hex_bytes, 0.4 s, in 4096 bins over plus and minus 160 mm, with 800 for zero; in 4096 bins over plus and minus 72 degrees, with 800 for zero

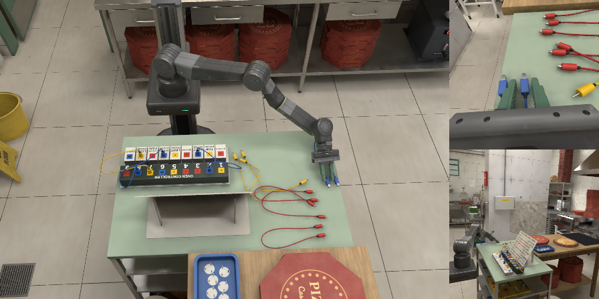R 432 1510 923, 11 57 -81, -99 0 -13, 25. Base. Camera 1536, -1 81 58, 100 1 0

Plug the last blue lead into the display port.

7A67FF842800800800C60800800800
